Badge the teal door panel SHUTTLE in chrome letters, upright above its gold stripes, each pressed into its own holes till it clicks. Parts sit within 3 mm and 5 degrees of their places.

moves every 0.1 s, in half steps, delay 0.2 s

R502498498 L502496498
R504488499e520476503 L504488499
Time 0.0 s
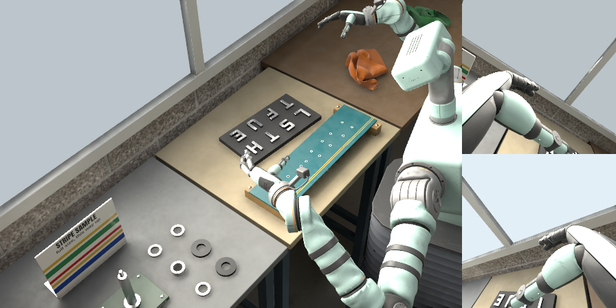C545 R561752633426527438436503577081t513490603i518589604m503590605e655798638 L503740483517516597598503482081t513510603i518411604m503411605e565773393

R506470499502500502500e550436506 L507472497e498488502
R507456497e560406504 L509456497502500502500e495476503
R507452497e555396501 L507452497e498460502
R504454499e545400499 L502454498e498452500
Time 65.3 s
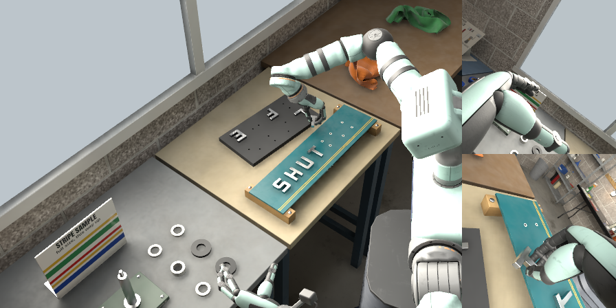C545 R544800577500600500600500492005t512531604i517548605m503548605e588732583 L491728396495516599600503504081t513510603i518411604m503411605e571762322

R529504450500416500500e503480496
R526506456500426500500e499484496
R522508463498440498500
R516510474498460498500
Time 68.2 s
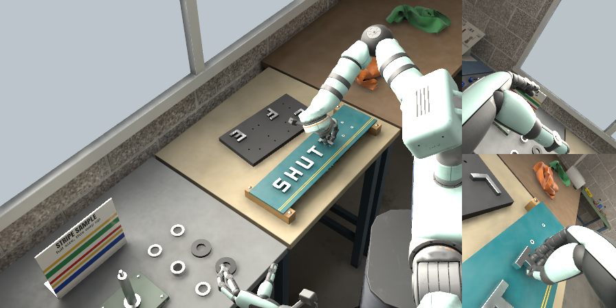C545 R553806561502600502564497577005t512531604i517548605m503548605e586729582 L491728396495516599600503504081t513510603i518411604m503411605e571762322

R502498500t501512496i500492497m500495498
Rt500504499i500497499m500498499
Rt500499500i500501500m500501500
Rt500499500i500502500m500501500
Rt500499500i500502500m500502500
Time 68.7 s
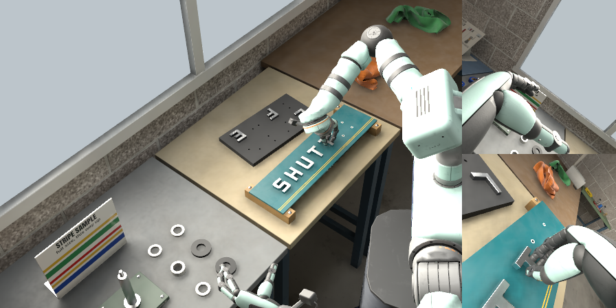C545 R553807561502600502564497577006t512530605i518548605m503548605e586729582 L491728396495516599600503504081t513510603i518411604m503411605e571762322

R502496500t500498500i500502500m500502500
R502492500t500496500i500504500m500505500
R502488500i500503500m500504500
R502486500t501497500
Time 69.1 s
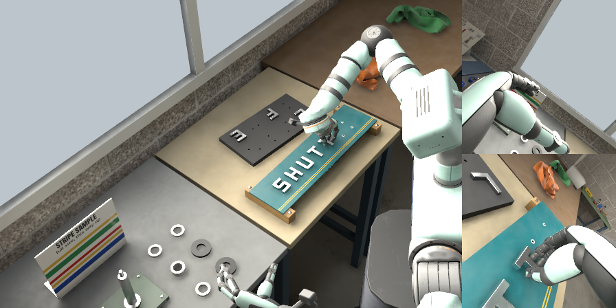C545 R553807561502600502564497577010t512528605i518551605m503551606e586729582 L491728396495516599600503504081t513510603i518411604m503411605e571762322

R504486503
R509488508498502502500m501500500
R512492512498504502500
R512496514498504502500
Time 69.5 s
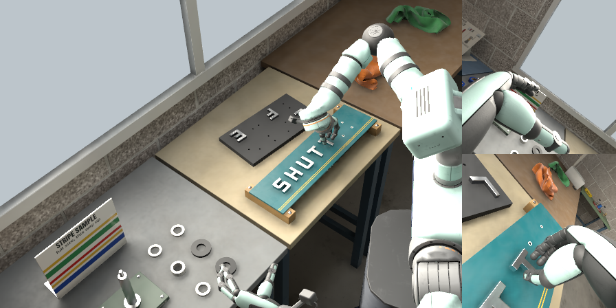C545 R553804561502600502564497577017t512524605i518554605m503555606e589727582 L491728396495516599600503504081t513510603i518411604m503411605e571762322

R510498512498504502500
R507502507
R504508503500502502500
R502514500
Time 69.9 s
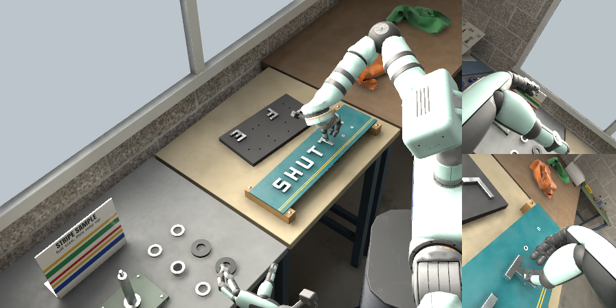C545 R555803564501600500566500575017t513524605i518554605m504555606e592727583 L491728396495516599600503504081t513510603i518411604m503411605e571762322

R504518501
R504526503
R503530505
R503530507
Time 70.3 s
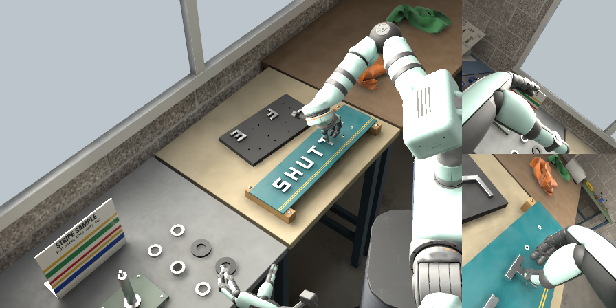C545 R555805564499600500567501574016t514526604i518554605m504555606e592728583 L491728395495516599600503504081t513510603i518411604m503411605e571762322

Rt498496502
Rt498495502
Rt498494503
R505526509t498493503
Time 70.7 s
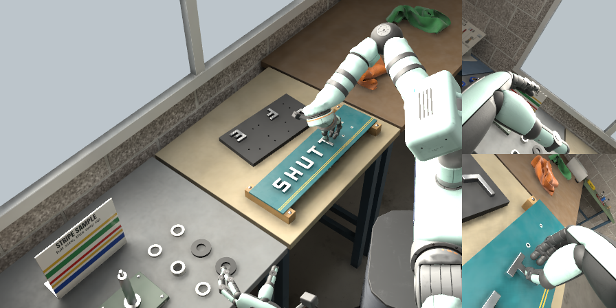C545 R555805563498600499567502575014t514528603i518554605m504555606e593728583 L492728395495515599600503504081t513510603i518411604m503411605e571761322

R505520509
R505510507t498491502i500502500m500501500
R503492507t498491502
R501476508t498491501
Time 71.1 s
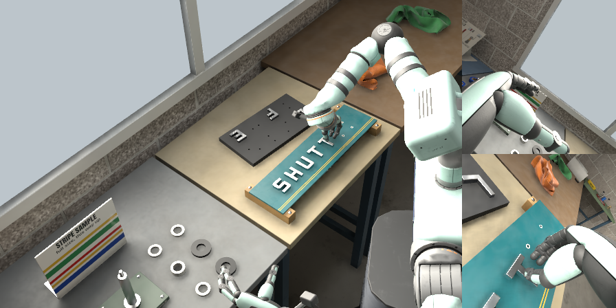C545 R555805563498600499567502575015t513526604i518554605m504555606e593728583 L492728395495516599600503504081t513510603i518411604m503411605e571761322

R495464517t499497500
R488462533502502498500t501503499
R481476556502506500500t501505499
R473492575500506500500t501504499
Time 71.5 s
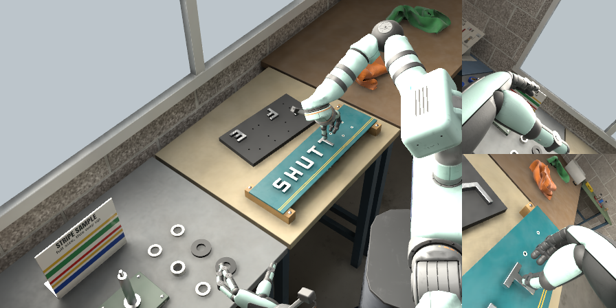C545 R554801566500600499567501575025t511518606i518556605m504555606e595726583 L491728396495516599600503504081t513510603i518411604m503411605e571762322

R467500586500506500500
R464504591500508500500
R465512589502508500500
R468518584502506500500
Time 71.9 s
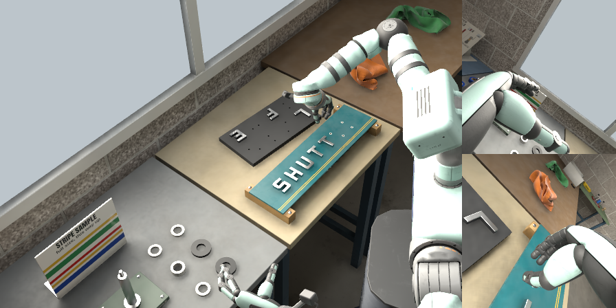C545 R548798581500600499570500571021t512523604i518556605m504555606e596725583 L491728396495516599600503504081t513510603i518411604m503411605e571762322

R472524570502504502500
R479526555502504502500
R488520535
R495514517
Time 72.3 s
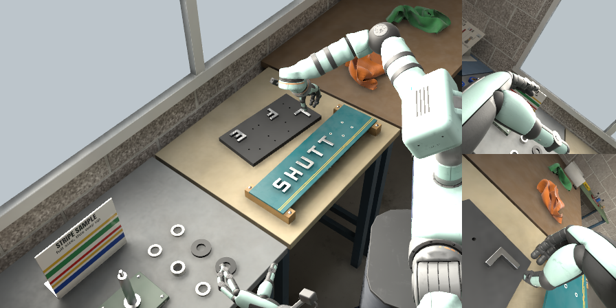C545 R541802599501600499574500567020t512523604i518556605m504555606e591728583 L491728396495516599600503504081t513510603i518411604m503411605e571762322

R499506506
hold
R502500498
hold
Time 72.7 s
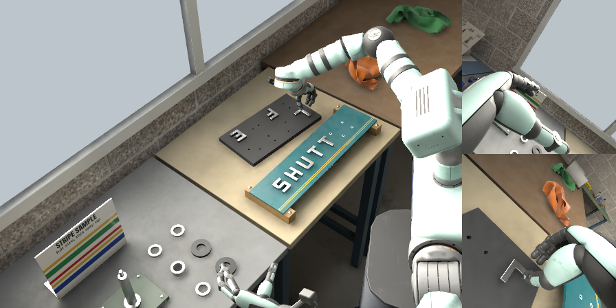C545 R539806605500600499575500567020t512523604i518556605m504555606e588731583 L491728396495516599600503504081t513510603i518411604m503411605e571762322

hold
hold
R502502500
R502510500
R502516498
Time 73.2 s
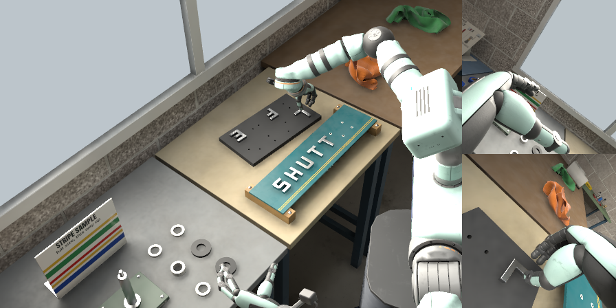C545 R539806604500600500574500567020t512523604i518556605m504555606e588731583 L491728396495516599600503504081t513510603i518411604m503411605e571762322

R502520498
R502520500
R502516500t500502500i500497500m500496500
R502510500t500504500i500495500m500494500
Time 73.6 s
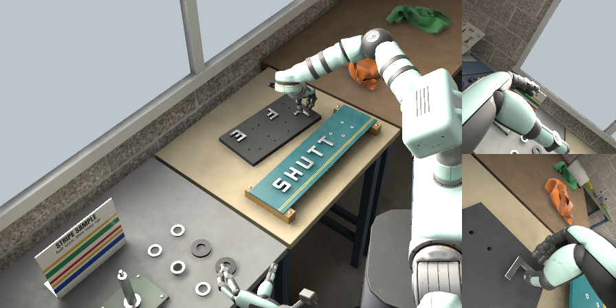C545 R539810604500600500574500567020t512523604i518556605m504555606e587733583 L491728396495516599600503504081t513510603i518411604m503411605e571762322

R502504500i500495500
Rt500504500i500496500
Ri500498499m500498499
Rt501507498i500495498m500496498
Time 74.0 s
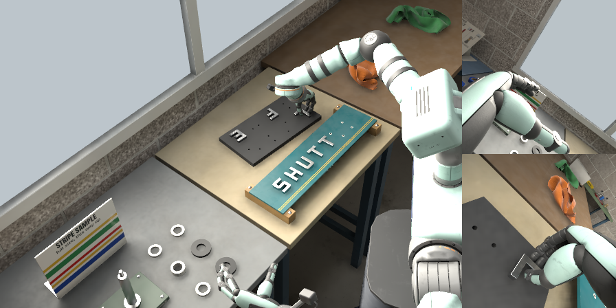C545 R539813604500600500574500567013t512526604i518552605m504551606e587734583 L491728396495516599600503504081t513510603i518411604m503411605e571762322

Rt500503500i500495500m500494500
Rt500501500i500501500m499500500
Rt501506498i500498499m500499499
Rt502513495i499494497m500497497
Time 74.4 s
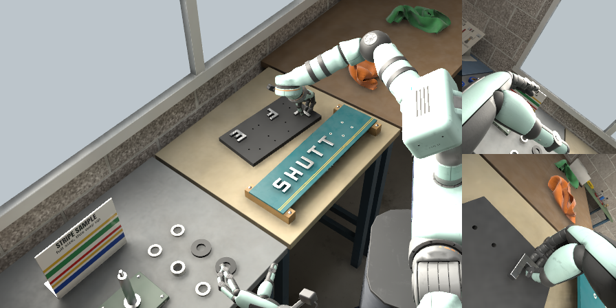C545 R539813604500600500574500567007t513529604i518548605m504548605e587734583 L491728396495516599600503504081t513510603i518411604m503411605e571762322

Rt502515494i499492496m500495497
Rt501513495
Ri500491497m501494498
hold
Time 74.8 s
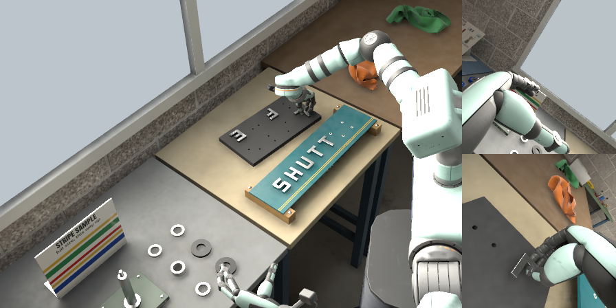C545 R539813604500600500574500567005t513531603i517549605m503549605e587734583 L491728396495516599600503504081t513510603i518411604m503411605e571762322

hold
hold
R502492498
R502484498
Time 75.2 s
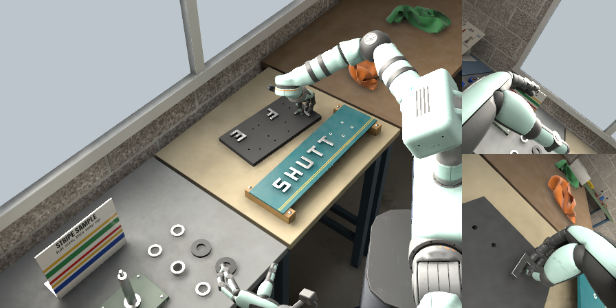C545 R539813604500600500574500567005t513531604i518548605m504548605e587734583 L491728396495516599600503504081t513510603i518411604m503411605e571762322

R502472500
R502464500500502500500
R505460497500508500500
R508460491500518500500
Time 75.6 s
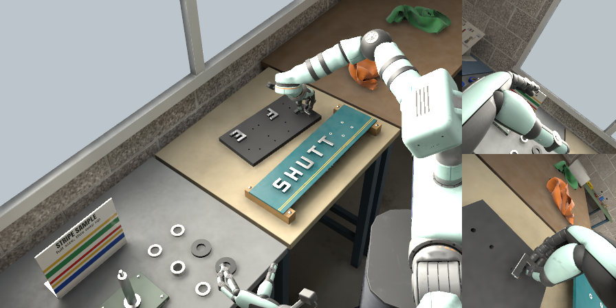C545 R539810604500600500574500567005t513530604i518548605m504548605e587733583 L491728396495516599600503504081t513510603i518411604m503411605e571762322

R511464484500536500500
R514470478500556500500
R519482471500572500500
R522490465500584498500
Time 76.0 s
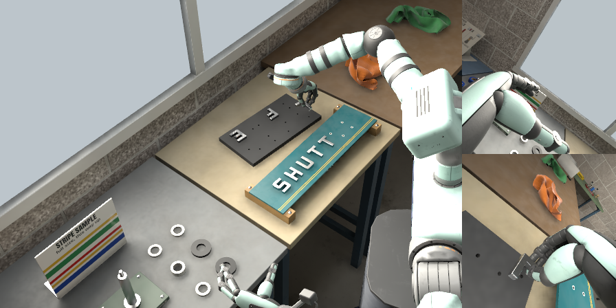C545 R540802602500600500584500555005t513530604i518548605m504548605e588730582 L491728396495516599600503504081t513510603i518411604m503411605e571762322

R524496464498590498500
R524498464498590500500
R526498464500590500500
R526498466500590500500
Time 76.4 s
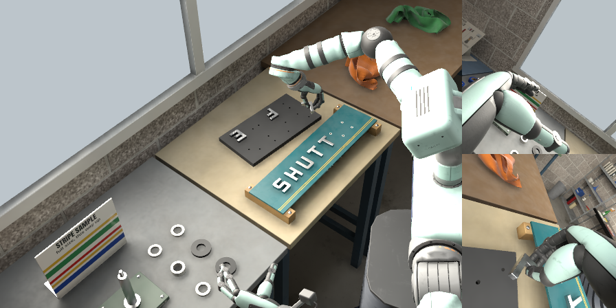C545 R544800595500600500600500497005t513530604i518548605m504548605e587731582 L491728396495516599600503504081t513510603i518411604m503411605e571762322

R526498464498590500500
R526498464498590500500
R526498464500590500500
R526498464500592502500
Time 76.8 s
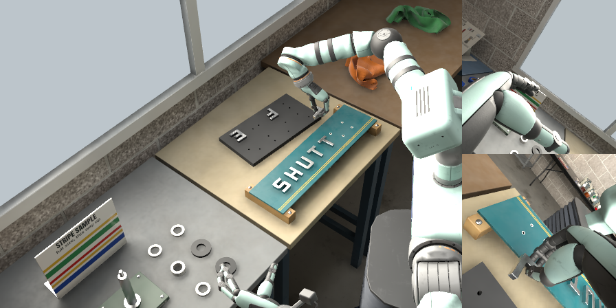C545 R549800587500600500575500434005t513530604i518548605m504548605e596734585 L491728396495516599600503504081t513510603i518411604m503411605e571762322

R524498464500592502500
R524498464498592502500
R525502462498590502500
R524504464500588502500
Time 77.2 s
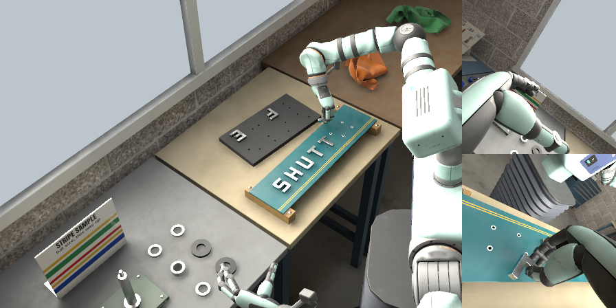C545 R554800580501600501516501401005t513530604i518548605m504548605e613731586 L491728396495516599600503504081t513510603i518411604m503411605e571762322

R522506467500580502500e565470474
R519508473498566502500
R513508482498544502500
R508508491500526500500
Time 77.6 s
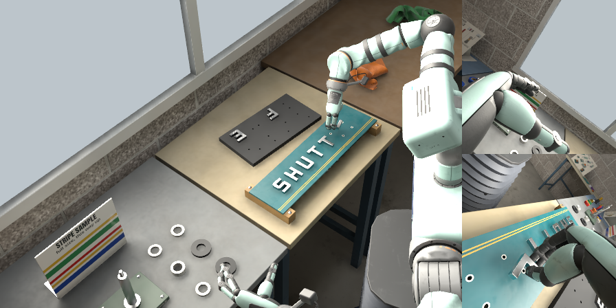C545 R559801572501600501453501412005t513530604i518548605m504548605e630722581 L491728396495516599600503504081t513510603i518411604m503411605e571762322

R505506497
R502504498
hold
hold
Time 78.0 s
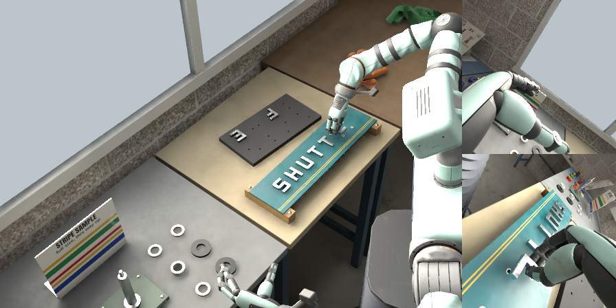C545 R561803569500600500434500425005t513530604i518548605m504548605e634720579 L491728396495516599600503504081t513510603i518411604m503411605e571762322

Rt501512496m500494497
hold
hold
R504500501499500504500
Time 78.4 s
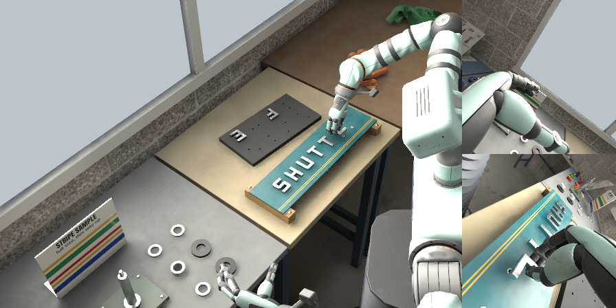C545 R561804569500600500434500425005t513530604i518548605m504548605e634720579 L491728396495516599600503504081t513510603i518411604m503411605e571762322

R504500501499500506500
R504500501499500506500
R504502501
R502504500
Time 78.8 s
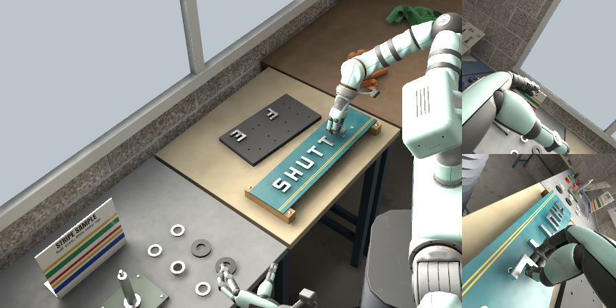C545 R561804569497600500434498425005t513530604i518548605m504548605e635720579 L491728396495516599600503504081t513510603i518411604m503411605e571762322

R500506500500498500500
R500506500
R502506500
R502498500
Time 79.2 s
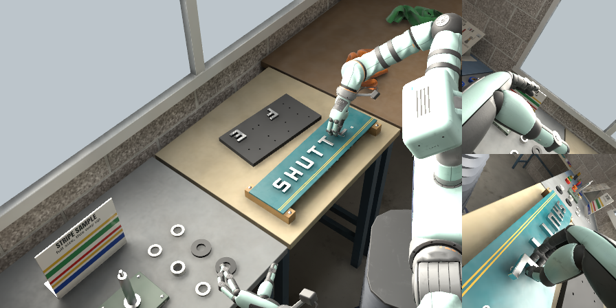C545 R561805569497600499434497424005t513530604i518548605m504548605e634721579 L491728396495516599600503504081t513510603i518411604m503411605e571762322

hold
hold
hold
hold
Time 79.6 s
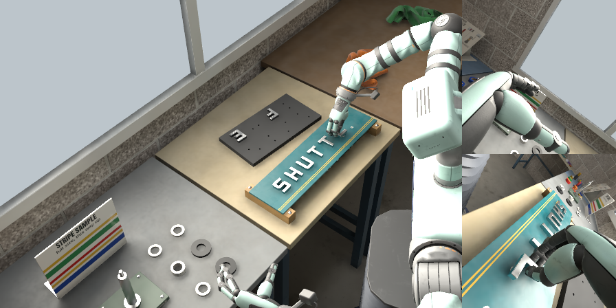C545 R561806569497600499434497425005t513530604i518548605m504548605e634721579 L491728396495516599600503504081t513510603i518411604m503411605e571762322

hold
hold
R502500500
R502504500
hold
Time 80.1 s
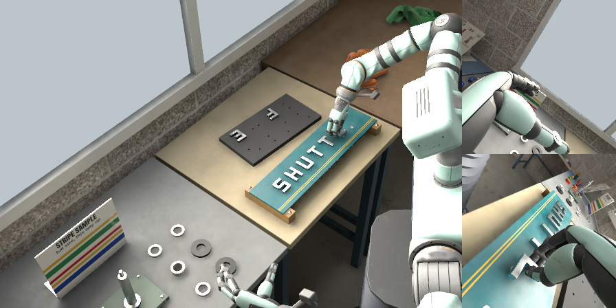C545 R561806569497600499434497425005t513530604i518548605m504548605e634721579 L491728396495516599600503504081t513510603i518411604m503411605e571762322

hold
hold
R504500501t501508498i499494498m500496498
Rt500502500i500499500m500499500
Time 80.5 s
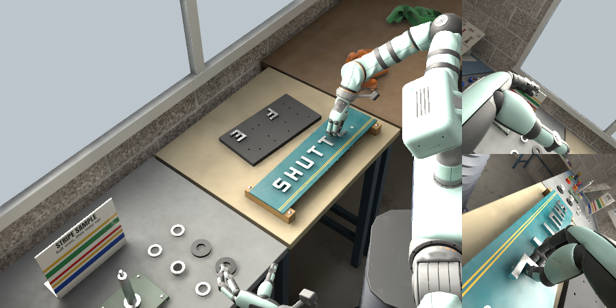C545 R561806569497600499434497425005t513530604i518548605m504548605e634721579 L491728396495516599600503504081t513510603i518411604m503411605e571762322

R502500500t500499500i500501500m500501500
Rt500498500i500501500m500501500
R502496500i500502500m500502500
R502494500t500498500
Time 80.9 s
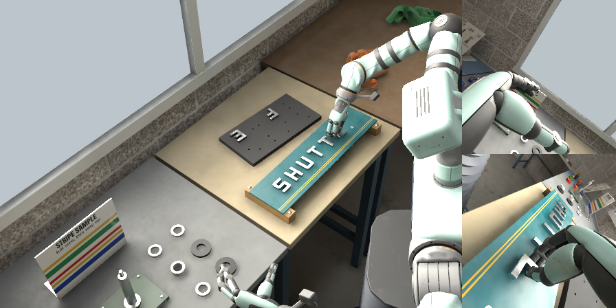C545 R561807569497600499434497425008t513529604i518550605m504549605e634721579 L491728396495516599600503504081t513510603i518411604m503411605e571762322

R502492500m500502500
R502488500
R502486498i500501500m500502500
R502484498t500498500i500503500m500503500
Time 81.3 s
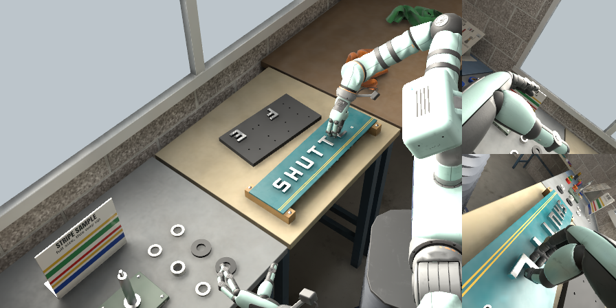C545 R561806569497600499434497425012t513527604i518551605m504552605e634721579 L491728396495516599600503504081t513510603i518411604m503411605e571762322

R502486500500494500500t500492500i500508500m500508500
R502490500500482500500i500508500
R502494502500460500500t500494500m499505500
R502494502500438500500
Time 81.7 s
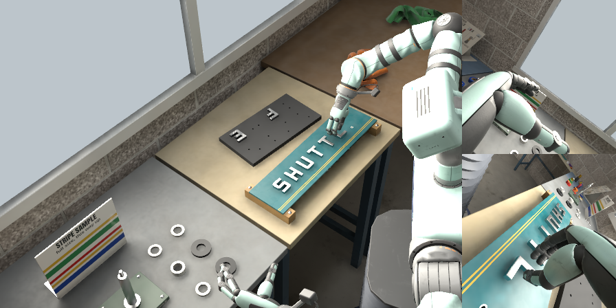C545 R561803569497600499437497422022t513523604i518556605m504557605e635720578 L491728396495516599600503504081t513510603i518411604m503411605e571762322

R502496502502422500500
R503496505502414500500
R503496505502412498500
R504496503502412498500
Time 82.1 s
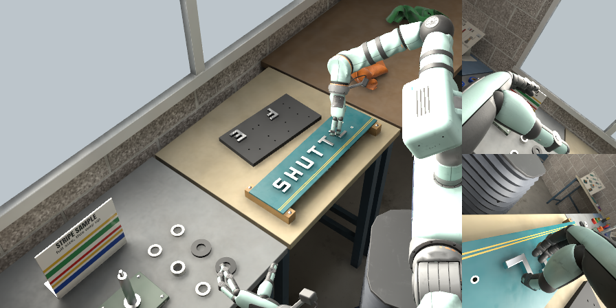C545 R561803570497600498483498402029t512519604i518560605m503560605e627724582 L491728396495516599600503504081t513510603i518411604m503411605e571762322

R504498503502410498500
R504498503502410500500
R504498503502410500500e451512504
R504500503504412499500
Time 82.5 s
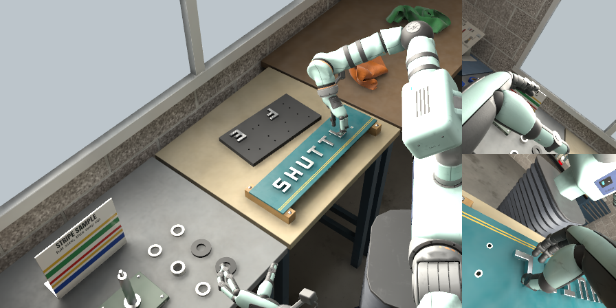C545 R562802571499600498548499413029t512519604i518560605m503560605e616730586 L491728396495516599600503504081t513510603i518411604m503411605e571762322

R504500503504418499500
R504500503502428500500
R504500503502450500500
R504502501502474500500
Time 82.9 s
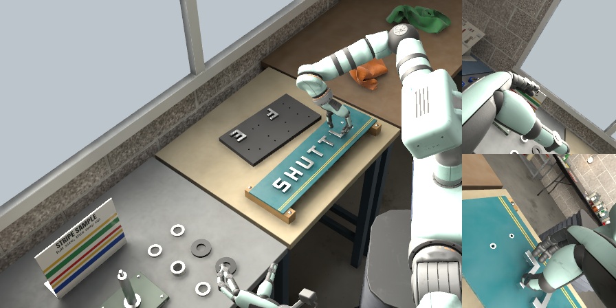C545 R562803572500600499591500459029t512519604i518560605m503560605e606732586 L491728396495516599600503504081t513510603i518411604m503411605e571762322

R502506500502490500500
R502510500
R502514500500500500500
R502518500
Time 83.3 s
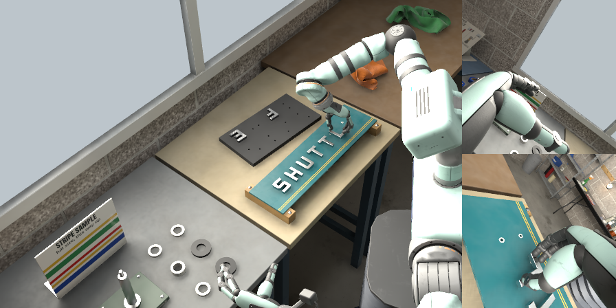C545 R562804572500600500597500476029t512519604i518560605m503560605e604733586 L491728396495516599600503504081t513510603i518411604m503411605e571762322

R502524500
R500530502m500501501
R500530502m500502501
Rt499501501i499502501
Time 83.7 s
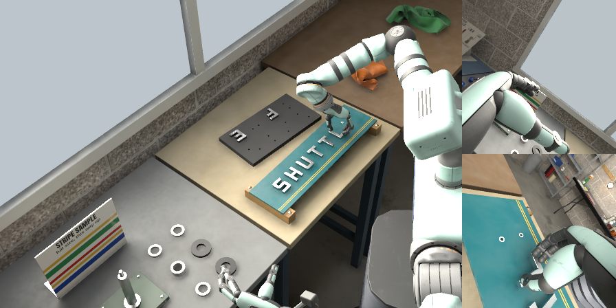C545 R562805572500600501597501476029t513517604i518559605m503559605e604733586 L492728395495516599600503504081t513510603i518411604m503411605e571762322

Rt499505500i499499501m500500501
Rt500511499i499495500m500498500
Rt500513498i499494499m500497500
R499520504t500507499i499499500m500502500
R499510504t499495500i499508501m500511501
R499492504t499486501i499515501m500517501
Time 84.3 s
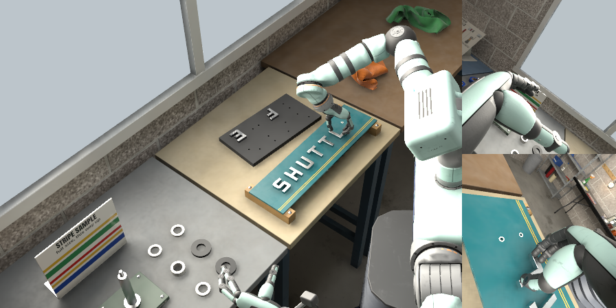C545 R562805572499600501597501476029t514518604i519559605m504558604e603733586 L492728395495516599600503504081t513510603i518411604m503411605e571762322

R498474502498496500500t499483500i499516500m500516500
R486462500498482500500t500488500m500509500
R469464501500468500500t500496500i500503500m500503500
R445478503500450500500t500499500
